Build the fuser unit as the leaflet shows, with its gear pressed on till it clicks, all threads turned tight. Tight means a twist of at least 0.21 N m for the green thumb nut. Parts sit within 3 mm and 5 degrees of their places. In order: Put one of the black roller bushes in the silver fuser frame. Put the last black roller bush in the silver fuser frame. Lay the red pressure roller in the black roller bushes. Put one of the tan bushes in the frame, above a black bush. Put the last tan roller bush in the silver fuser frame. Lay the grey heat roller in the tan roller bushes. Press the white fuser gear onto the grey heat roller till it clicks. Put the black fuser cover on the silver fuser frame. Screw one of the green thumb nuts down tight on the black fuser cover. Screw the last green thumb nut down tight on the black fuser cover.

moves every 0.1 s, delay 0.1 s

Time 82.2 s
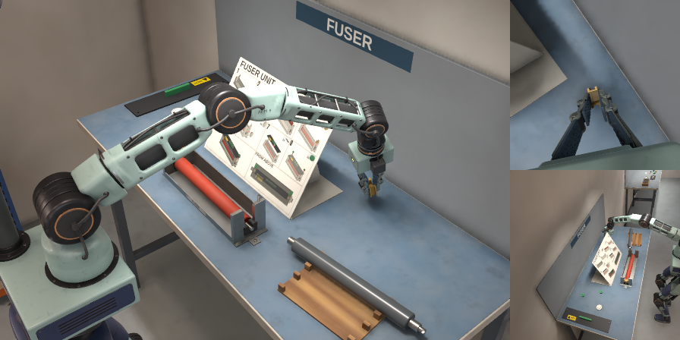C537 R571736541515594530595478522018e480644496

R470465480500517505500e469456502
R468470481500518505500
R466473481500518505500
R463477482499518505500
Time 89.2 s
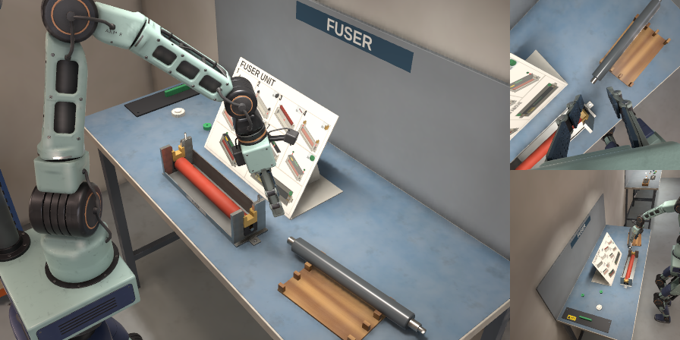C537 R508711497525597500510497401055e418592486

R527500483499518499500
R526502484499518498500
R526503484500518498500
R527504483500518498500e519519524
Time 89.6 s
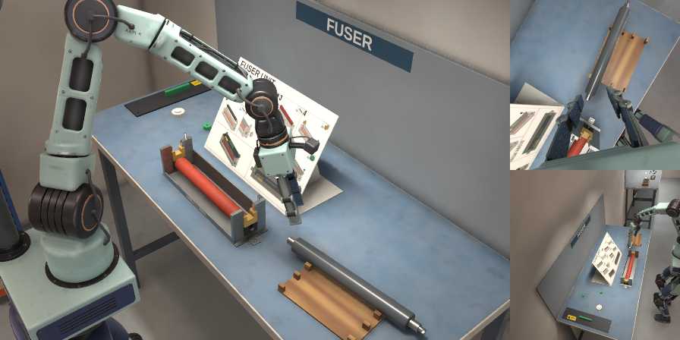C537 R519711490526596492482497402055e425598495

R527507483499518498500e521521524
R526510484499518498500e523521521
R527512482499518497500e526523518
R526517482500518497500e527525516
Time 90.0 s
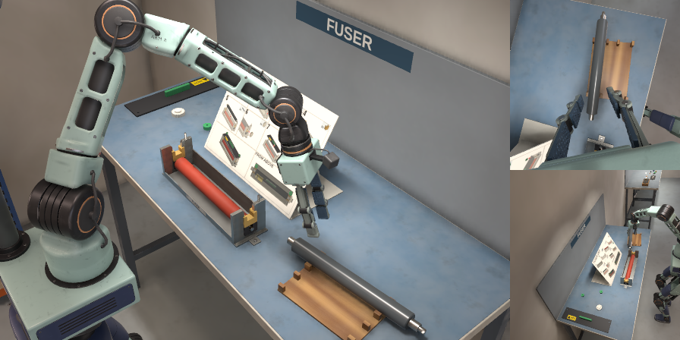C537 R531714482524596484455496411055e435606505

R525522483500517497500
R521525484499515497500
R517526487499513497500
R511521491500510497500
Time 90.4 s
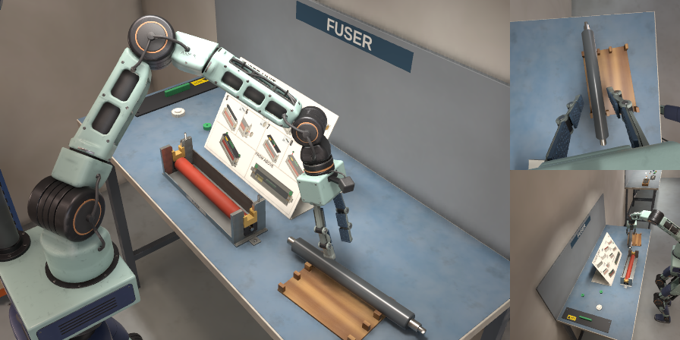C537 R541725474523594476434497425055e447618511

R505514495500506498500
R502507498
hold
R500500500500500500500
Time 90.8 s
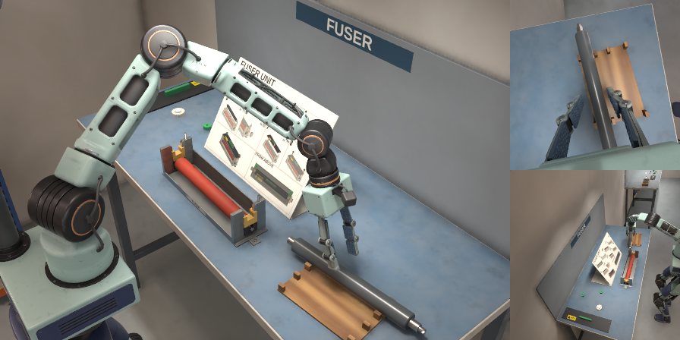C537 R543730472523594474428499431055e452624513

hold
R500501500
R502508498
R504517495
R506521494
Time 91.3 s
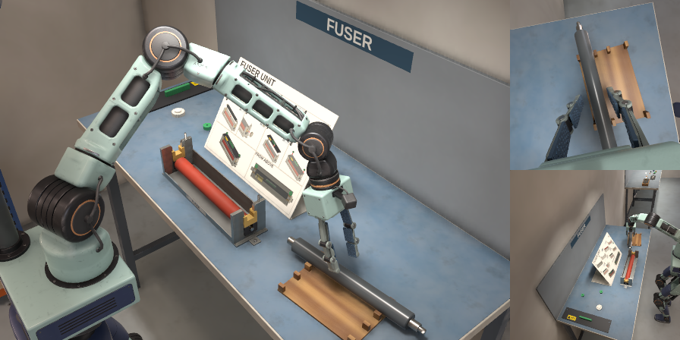C537 R544732472523594474428499431055e453625513

R505521495
R505519495
R505517495
R504514496
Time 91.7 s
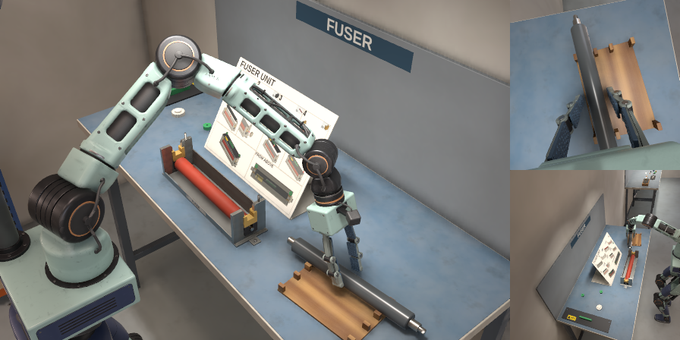C537 R546741469522594474428498431055e459630512

R502509498
R500505499
hold
hold
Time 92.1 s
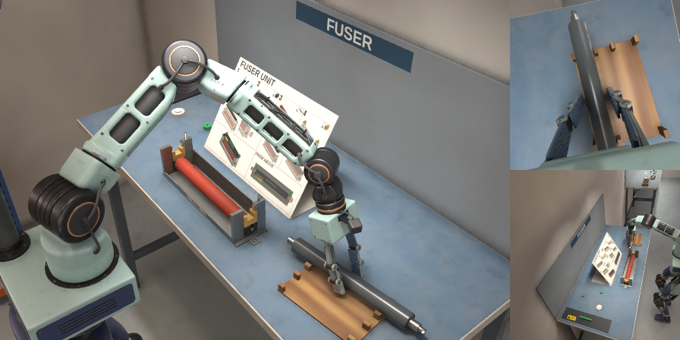C537 R547745468523594474428499431055e461632512

R501499500500500500475
hold
R500500500
hold
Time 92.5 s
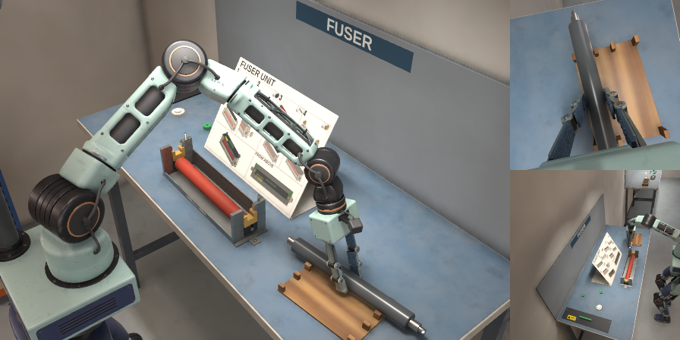C537 R547745468523594474428499431039e461632512

hold
hold
hold
hold
R500489500
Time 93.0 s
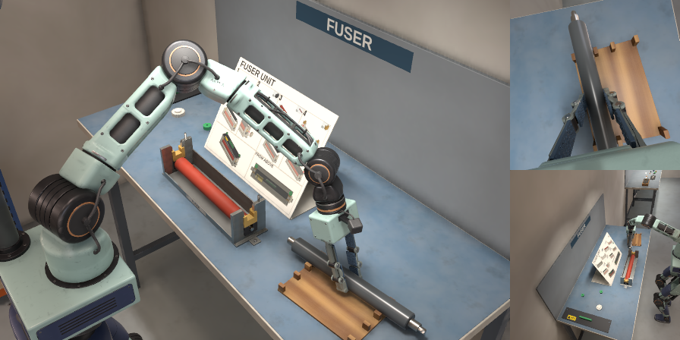C537 R547745468523594474428499431038e461632512

R499477500
R499464501500503499500e486487502
R496457504501505499500e481486505
R489455511501506499500e475483506
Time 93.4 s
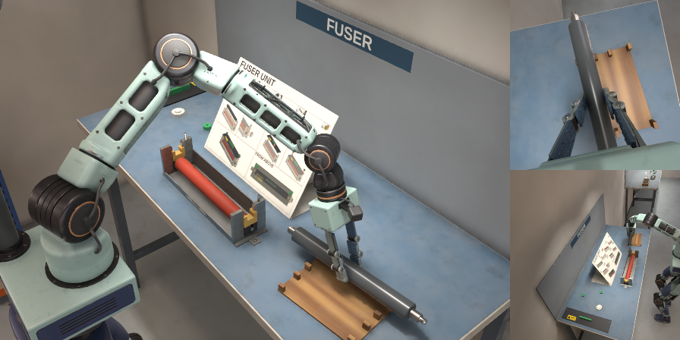C537 R546734469522594474426499433038e458628512

R483458516500506498500e469482508
R476462522500505498500e463483510
R470468526501504498500e460485510
R467476529501504498500
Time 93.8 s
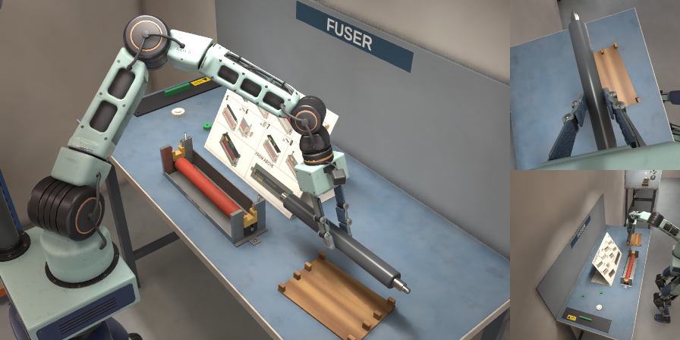C537 R538716477523594474421502439038e444620515

R465481532501503498500
R464485534501503498500
R463487534501502498500
R463491534501502498500
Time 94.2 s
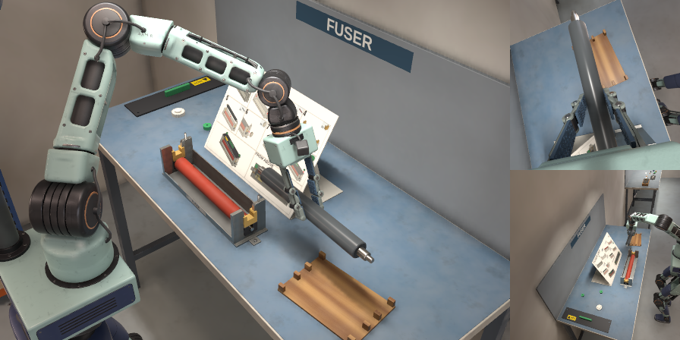C537 R523708491526593474418507444038e425615519

R463494534501502498500
R464496534501501498500e458503505
R463497534502500498500e458505503
R463498534502500498500
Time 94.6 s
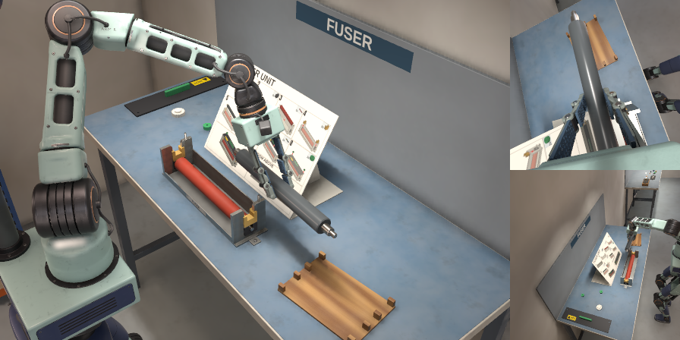C537 R507706507529592475417511445038e405615522

R462500534502500498500
R462501535502499498500
R463503534502499498500
R464504534502498498500
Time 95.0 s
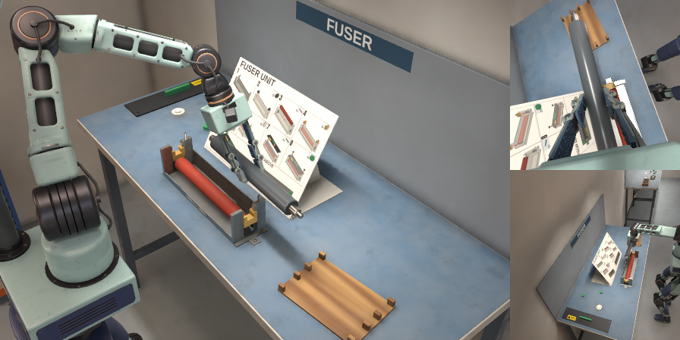C537 R491706522533592478418516445038e386617521

R463506534502498498500
R463509534503497498500
R464511533503497498500
R468515530502498498500
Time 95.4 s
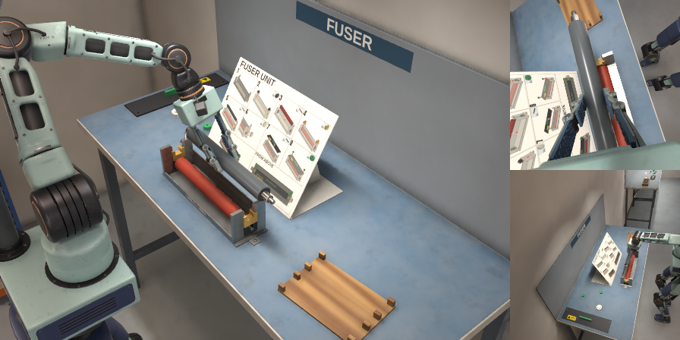C537 R475709537537591482421522443038e371622519

R473519526502498498500e479518500
R482519516502499499500
R491515507
R497508502
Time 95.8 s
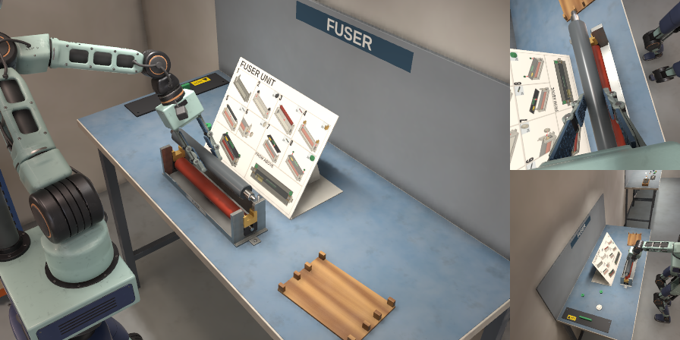C537 R465717547540590485422525442038e362629519

hold
R500499500
hold
R500500500
R500507500
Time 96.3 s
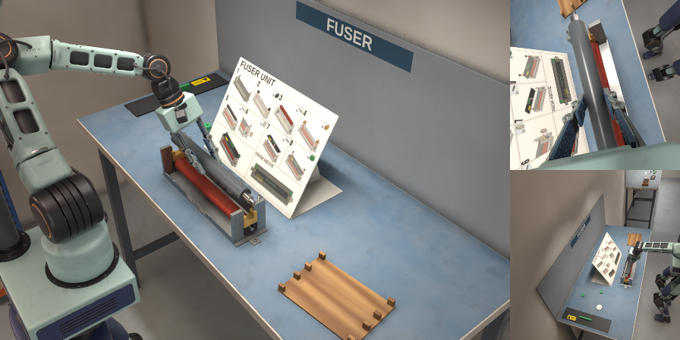C537 R465719547540591486422525443038e362630519

R499514500
R499517501
R500515500
R500511500
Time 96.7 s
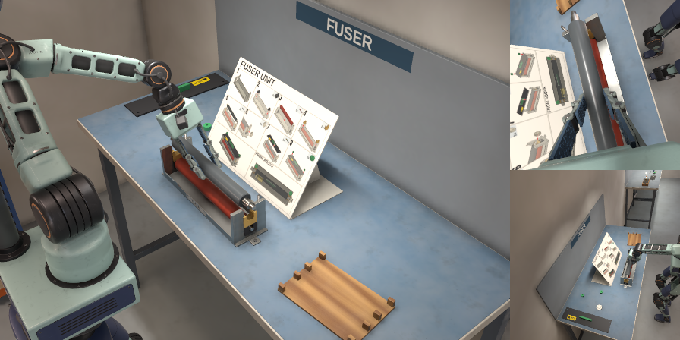C537 R465724547540591485422525442038e362632521

R500508500
R500507500
R500506499
R499506499
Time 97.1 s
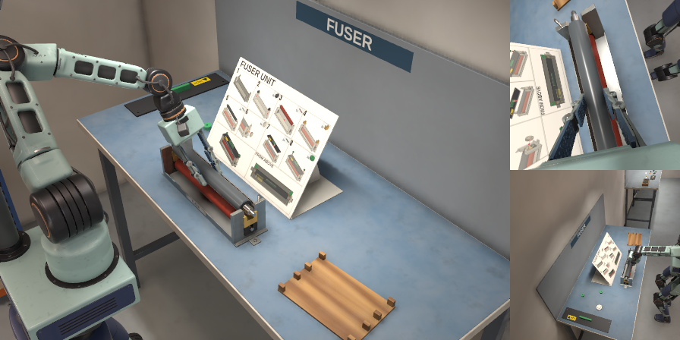C537 R465729547540591485422525442038e363633523

R499506500
R500505500
R500503500
R500501500
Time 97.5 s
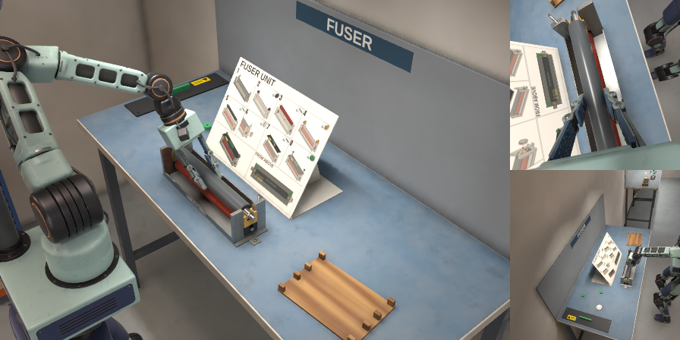C537 R465732547540591485422525442038e363634523

hold
R500500500
hold
R500501500500500500510
hold
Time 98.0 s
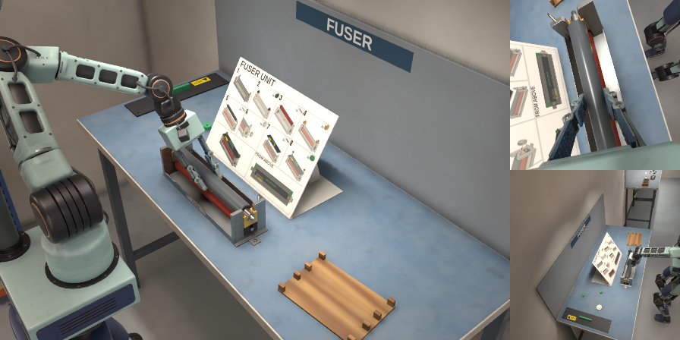C537 R465733547540591486422525442038e363634524

hold
hold
hold
hold
R497489500
